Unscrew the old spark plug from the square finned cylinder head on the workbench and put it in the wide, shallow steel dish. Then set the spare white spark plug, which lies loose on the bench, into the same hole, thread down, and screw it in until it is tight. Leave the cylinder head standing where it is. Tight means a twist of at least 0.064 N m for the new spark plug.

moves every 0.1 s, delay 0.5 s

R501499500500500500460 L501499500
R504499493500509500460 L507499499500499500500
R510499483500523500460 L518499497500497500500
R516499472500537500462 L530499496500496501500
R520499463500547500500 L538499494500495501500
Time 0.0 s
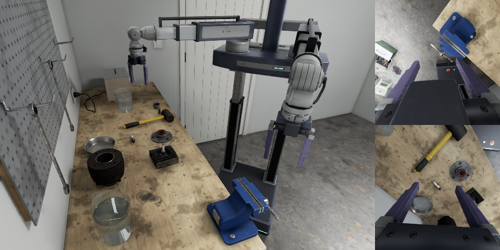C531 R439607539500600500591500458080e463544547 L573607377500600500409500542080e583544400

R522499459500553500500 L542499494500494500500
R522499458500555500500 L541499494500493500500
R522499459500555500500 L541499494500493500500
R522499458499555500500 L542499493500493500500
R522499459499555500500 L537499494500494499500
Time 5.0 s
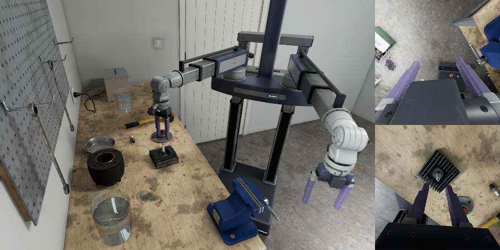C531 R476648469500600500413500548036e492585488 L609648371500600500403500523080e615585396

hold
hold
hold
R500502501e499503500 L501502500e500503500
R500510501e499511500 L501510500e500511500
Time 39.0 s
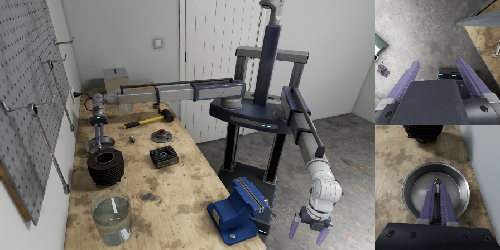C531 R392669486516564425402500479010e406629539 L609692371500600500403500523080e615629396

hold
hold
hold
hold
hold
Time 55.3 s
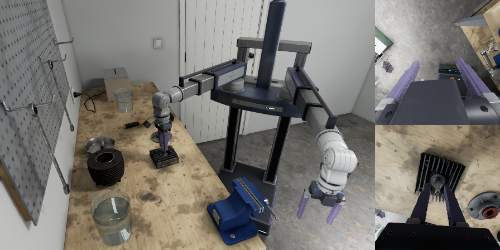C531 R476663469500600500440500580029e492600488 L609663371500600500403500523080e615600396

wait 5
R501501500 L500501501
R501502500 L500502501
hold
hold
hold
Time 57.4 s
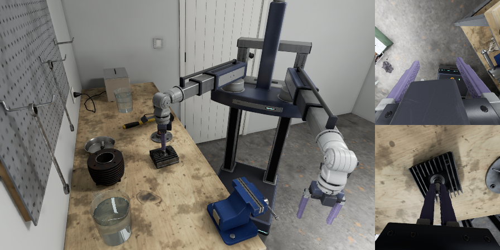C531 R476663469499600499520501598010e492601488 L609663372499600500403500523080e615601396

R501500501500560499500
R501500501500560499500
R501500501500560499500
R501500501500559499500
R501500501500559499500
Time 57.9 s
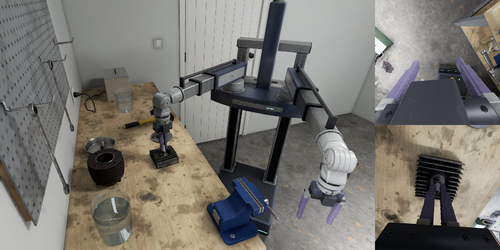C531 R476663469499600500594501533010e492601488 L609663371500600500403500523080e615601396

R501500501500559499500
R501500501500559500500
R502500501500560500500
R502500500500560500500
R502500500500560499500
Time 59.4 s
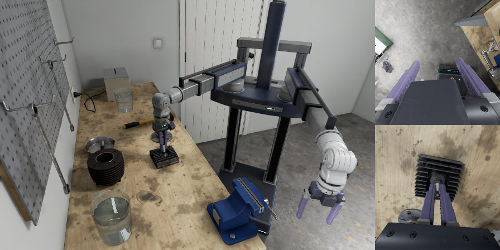C531 R475663470500600500405500468010e492601488 L609663371500600500403500523080e615601396

R501499500500503500500
hold
hold
R501499500500500500510
hold
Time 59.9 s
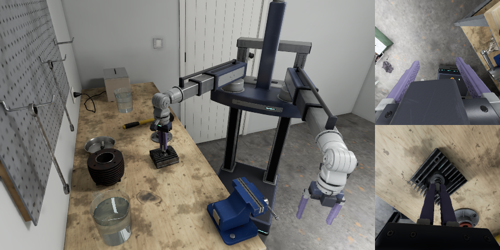C531 R476664469500600500411500546010e492601488 L609664371500600500403500523080e615601396

hold
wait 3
R500499500500488500500
R500499500500466500500
R500499501500449500500
R500499501500442500500
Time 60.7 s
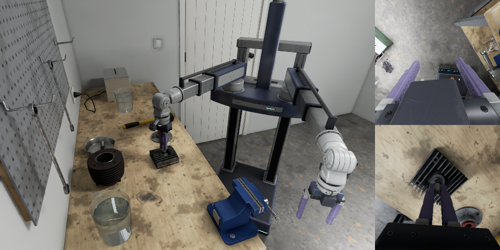C531 R476664469500600500413500549017e492601488 L609664371500600500403500523080e615601396

R500499501500441500500
R500499500500441500500
R500499500500441500500
R501499500500441500500
R501499501500442500500
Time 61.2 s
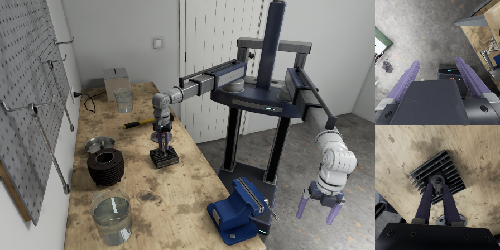C531 R476664469500600500400500499020e492601488 L609664371500600500403500523080e615601396

R500499501500441500500
R500499501500441500500
R500499500500441500500
R500499500500442500500
R500499501500441500500
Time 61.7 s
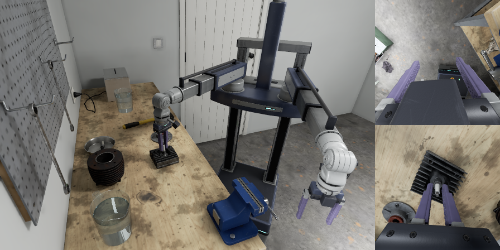C531 R476664469500600500442500419020e493601488 L609664371500600500403500523080e615601396

R501499501500441500500
R501499501501441500500
R500499500501441500500
R500499500500442500500
R500499500500441500500
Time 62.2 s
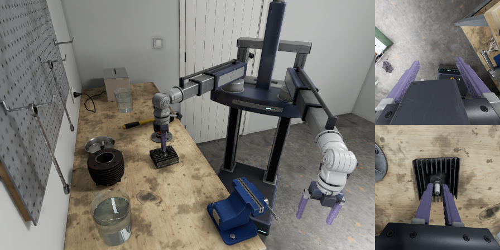C531 R476664469500600500551500414020e492601489 L609664371500600500403500523080e615601396

R500499501500441500500
R500499501500440500500
R501499501500441500500
R501499500500442500500
R500499500500441500500
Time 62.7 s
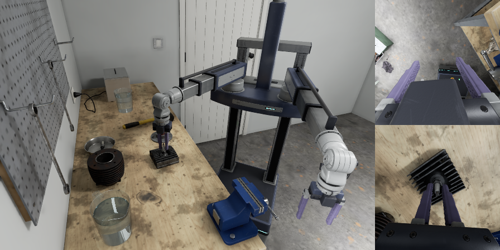C531 R476664469500600500600500500020e492601488 L609664371500600500403500523080e615601396

R500499500500441500500
R500499501500441500500
R500499501500442500500
R500499501500441500500
R500499500500453500500
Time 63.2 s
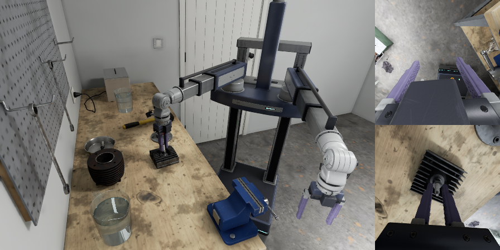C531 R476664469500600500550500587020e492601488 L609664371500600500403500523080e615601396

R501499500500476500500
hold
hold
R500499501500500499481
hold
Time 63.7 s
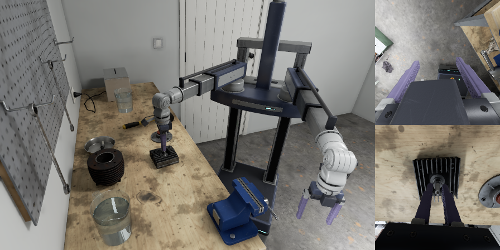C531 R476664469500600500451499587020e492601488 L609664371500600500403500523080e615601396

R500499501499500500500
hold
hold
hold
hold
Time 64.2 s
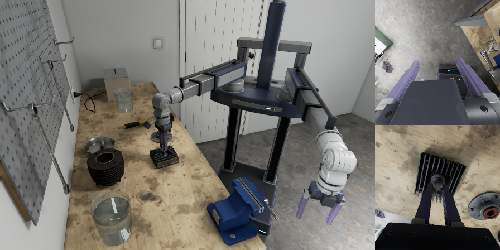C531 R476664469500600500440500580020e492601488 L609664371500600500403500523080e615601396

hold
R500500500 L500500500
R500501500 L500501500
R500502500 L500502500
L500502500
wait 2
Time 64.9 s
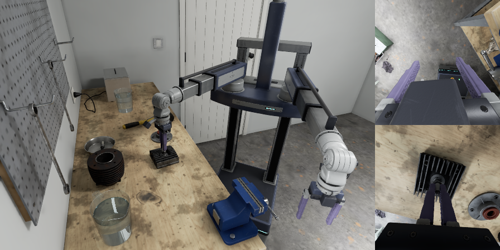C531 R476664469500600500441500580010e492601489 L609664371500600500403500523080e615601396

R500501500501523499500
R500501500501546499500
R500501500500558499500
R500500500500560500500
R500500500500560500500
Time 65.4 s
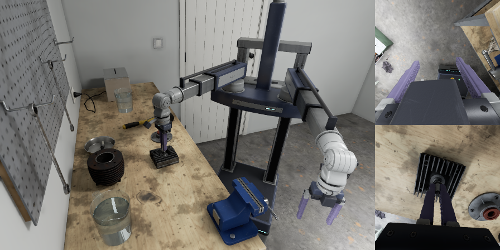C531 R476664469499600499441500580010e492601488 L609664371499600500403500524080e615601396

R500500500500559500500
R500500500500560499500
R500500501500559499500
R500500501500560499500
R500500501500560499500
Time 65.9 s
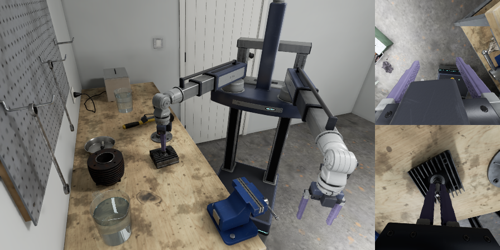C531 R476664469499600500528501596010e492602488 L609664371500600500403500523080e615602396

R501500501500560499500
R501500501500560499500
R501500501501559499500
R501500501501559499500
R501500501500559499500
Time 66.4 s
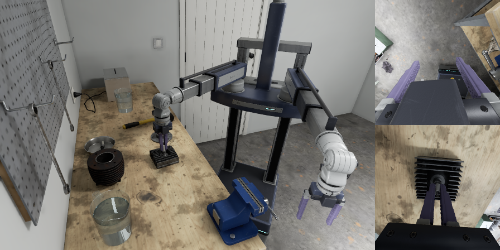C531 R476664469500600499597501523010e492602488 L609664371500600500403500523080e615602396

R501500501500559499500
R501500501500559499500
R502500501500559499500
R502500501500559499500
R502500500500560499500
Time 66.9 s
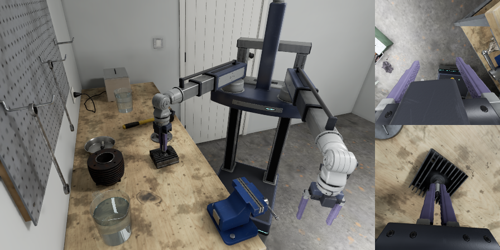C531 R475664469499600500569500427010e492602488 L609664371500600500403500523080e615602396

R502500500500559499500
R502500500500559499500
R502500500500560499500
R501499500500560499500
R501499500500559500500
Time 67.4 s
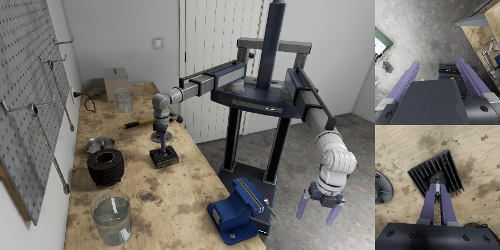C531 R475664469499600500471500404010e492602488 L609664371500600500403500523080e615602396

R501499500500559500500
R501499500500559500500
R501499500499556500500
R501499500499536500500
R501499500500516500500
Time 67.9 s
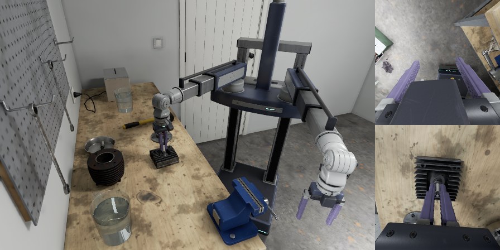C531 R476664470500600500406500467010e492602488 L609664371500600500403500523080e615602396

hold
hold
R501499500500500499510
hold
hold
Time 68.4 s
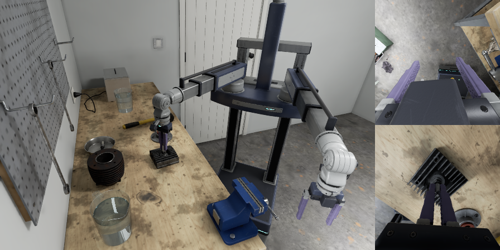C531 R476664470500600500412500548010e492602488 L609664371500600500403500523080e615602396

hold
R500498500500496500500
R500498500500476500500
R500498500500455500500
R500499501500444500500
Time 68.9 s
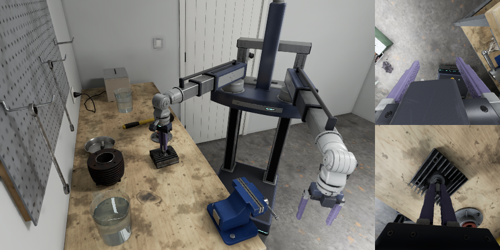C531 R476665469500600500413500549019e492602488 L609665371500600500403500523080e615602396

R500499501500442500500
R500499501500441500500
R500499500500441500500
R500499500500441500500
R501499500500441500500
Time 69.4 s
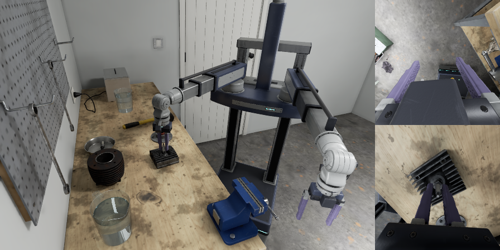C531 R476664469500600500400500499020e492602488 L609664371500600500403500523080e615602396

R501499501500441500500
R500499501500441500500
R500499501500442500500
R500499500500442500500
R500499500500442500500
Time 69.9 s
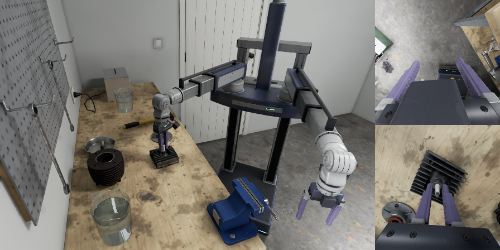C531 R476664469500600500451500413020e492602488 L609664371500600500403500523080e615602396

R500499500500441500500
R501499501500441500500
R501499501500441500500
R500499501500441500500
R500499500500441500500
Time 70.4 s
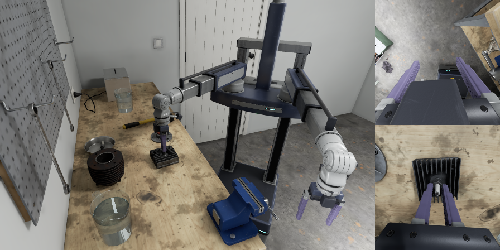C531 R476664469500600500551500414020e492602488 L609664371500600500403500523080e615602396

R500499500500441500500
R501499501500442500500
R500499501500441500500
R500499501500440500500
R500499500500441500500
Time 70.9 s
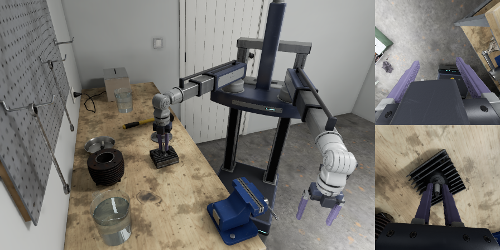C531 R476664469500600500600500501020e492602488 L609664371500600500403500523080e615602396

R501499500500441500500
R500499500500441500500
R500499501500442500500
R500499501500442500500
R501499501499444500500
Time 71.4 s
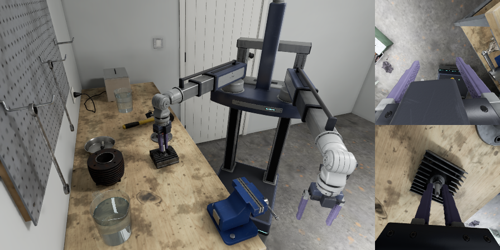C531 R476664469500600500550500587020e492602488 L609664371500600500403500523080e615602396

R501499500499464500500
hold
hold
R500499501500500500480
hold
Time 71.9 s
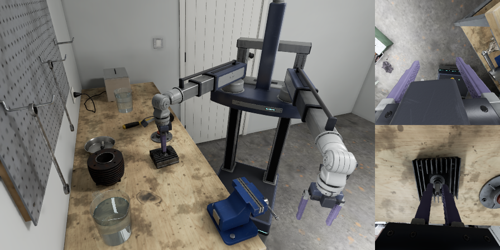C531 R476664469500600500451500587020e492602488 L609664371500600500403500523080e615602396

hold
hold
hold
hold
hold
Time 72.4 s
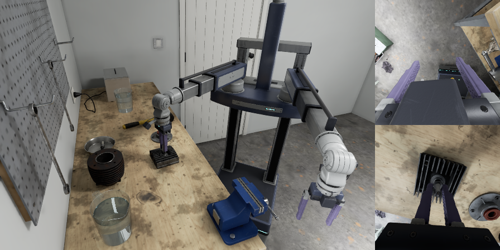C531 R476664469500600500441500580015e492602488 L609664371500600500403500523080e615602396

hold
L500499501
R500501500 L500501501
hold
R500502500
L499501499
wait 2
R500501500
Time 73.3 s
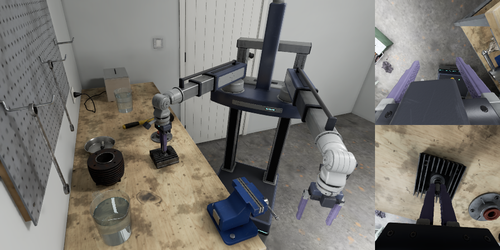C531 R476664469500600500441500581010e492602488 L609665372500600500403500523080e615602396

R500501500501501500500
R500501500500518500500
R500501500500541499500
R500500500500555499500
R500500500500559499500
R500500500500559499500
R500500500500560499500
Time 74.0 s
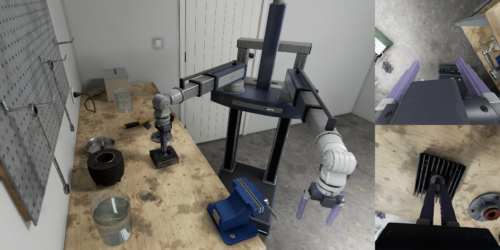C531 R476665469499600500443500582010e492602488 L609665372499600500403500523080e615602396

R500500501500560499500
R500500501500559499500
R500500501500559499500
R500500501500560499500
R501500501500559499500
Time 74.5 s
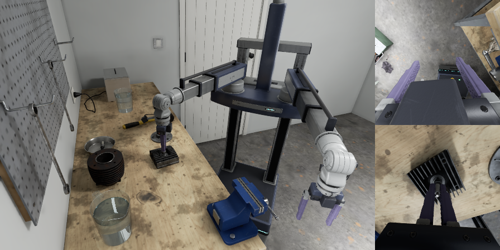C531 R476665469499600499535501594010e492602488 L609665371500600500403500523080e615602396

R501500501500560499500
R501500501500560499500
R501500501500559499500
R501500501500559499500
R501500501500560499500
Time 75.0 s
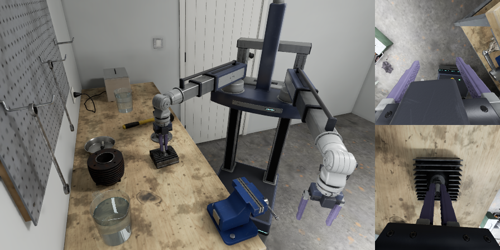C531 R476665469499600500599501517010e492602488 L609665371500600500403500523080e615602396

R501500501500560499500
R501500501500560499500
R502500501500560499500
R502500501500559500500
R502500500500559500500
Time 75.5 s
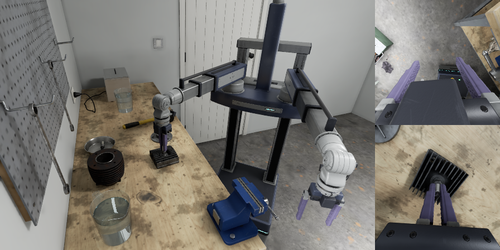C531 R475665469500600500564500423010e492602488 L609665371500600500403500524080e615602396

R502500500500559499500
R502500500499560499500
R501499500499559500500
R501499500500559500500
R501499500500559500500
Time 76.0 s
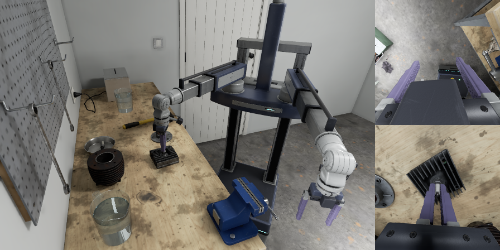C531 R475665469499600500475500403010e492602488 L609665371500600500403500523080e615602396

R501499500500560500500
R501499500500559500500
R501499500500541500500
R501499500500519500500
hold
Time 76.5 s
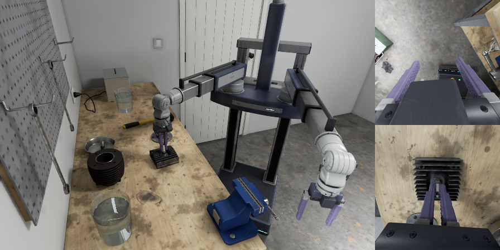C531 R476665470500600500402500483010e492602488 L609665371500600500403500523080e615602396

hold
R501499500500500500510
R500499500500500500509
hold
hold
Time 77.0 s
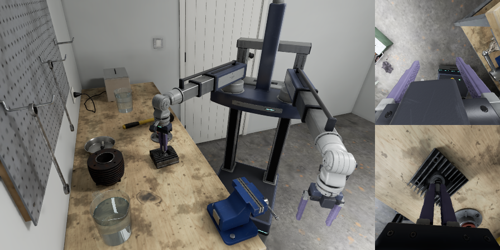C531 R476665469500600500413500549010e492602488 L609665371500600500403500523080e615602396

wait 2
R501499500500498500500
R501499500500482500500
R500499501499460500500
R500499501499447500500
R500499501500444500500
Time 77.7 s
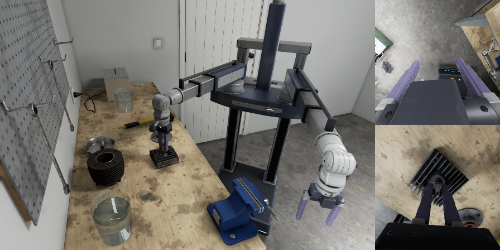C531 R476665469500600500413500549019e492602488 L609665371500600500403500523080e615602396

R500499500500443500500
R500499500500443500500
R500499501500443500500
R501499501500443500500
R501499501500443500500
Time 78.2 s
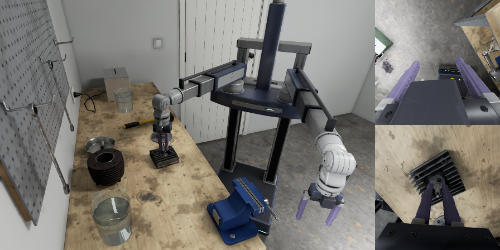C531 R476665469500600500400500495019e492602488 L609665371500600500403500523080e615602396

R500499500500443500500
R500499500500444500500
R500499500500444500500
R501499501500443500500
R500499501500445500500
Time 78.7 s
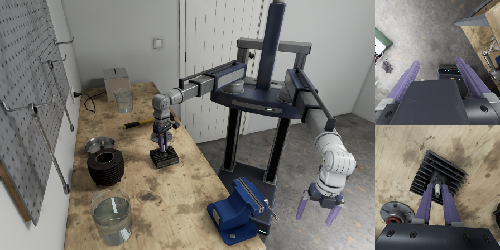C531 R476665469500600500452500412019e492602488 L609665371500600500403500523080e615602396

R500499501500461500500
R500499500500483500500
R501499500500496500500
R501499500500500500481
hold
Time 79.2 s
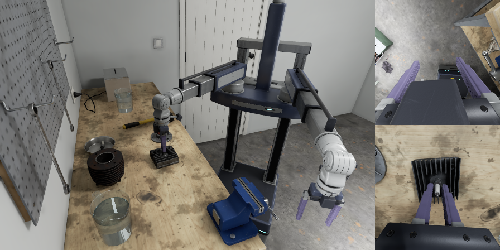C531 R476665469500600500549500413019e492602488 L609665371500600500403500523080e615602396

R500499501
hold
hold
hold
hold
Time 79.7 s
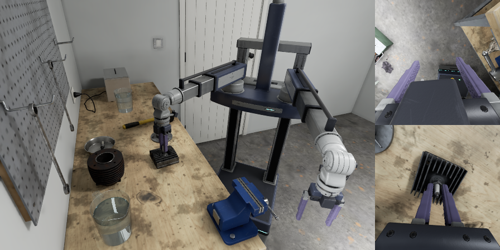C531 R476665469500600500569500427019e492602488 L609665371500600500403500523080e615602396

hold
hold
R500501500 L500501501
R500502500 L500502501
L500502500
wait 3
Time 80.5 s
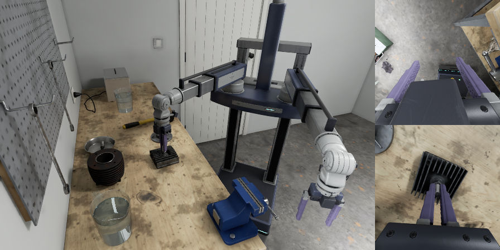C531 R476665469500600500568500427010e492602488 L609665371500600500403500523080e615602396

R500501500500522500500
R500501500500545499500
R500501500500557499500
R500501500501558499500
R500501501501559499500
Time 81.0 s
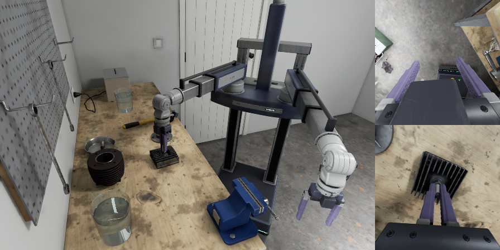C531 R476665469500600500568500427010e492603488 L609665372499600500403499523080e615603396

R500501501500559499500
R500501501500558499500
R500501501500558499500
R500501501500559499500
R500500501500556500500
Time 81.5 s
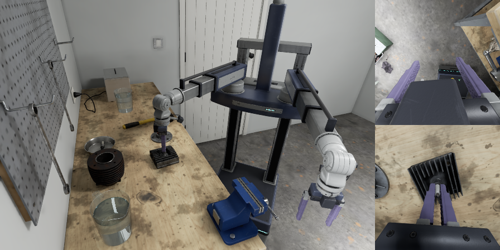C531 R476665469499600500484500401010e492603488 L609666371499600500403499523080e615603396

R500499501501536500500
R500499501501516500500
hold
hold
R500499501500501500522
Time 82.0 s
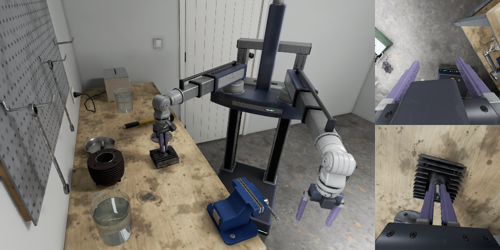C531 R476666469500600500408500460010e492603488 L609666371500600500403500523080e615603396

hold
hold
hold
hold
hold
hold
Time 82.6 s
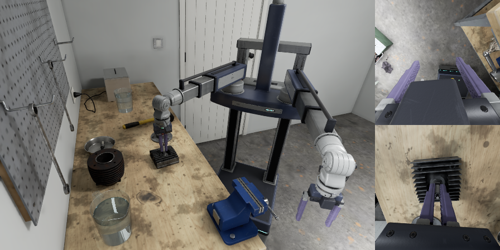C531 R476666469500600500404500472010e492603488 L609666371500600500403500523080e615603396

hold
R501497501 L500497501
R501491501e500492501 L500491501e499492500
R501483500e500484501 L500483501e499484500
R500475500e499479500 L501475500e500479500
R500470500e499477500 L501470500e500477500
R500469501e499476501 L500468500e500476500
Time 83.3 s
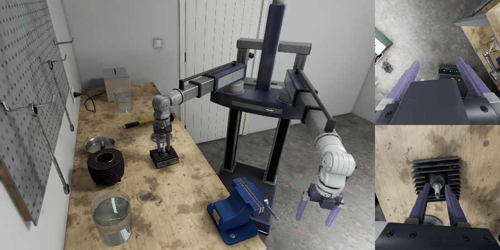C531 R476666469500600500404500473032e492603488 L609666371500600500403500523080e615603396

R500469501e500477501 L500469501e499477500
R500469501e500477501 L500469501e499477500
R500470500e500477500 L500470501e500477500
R501471500e500477500 L500470500e500477500
R501474500e500477501 L500474500e500477500
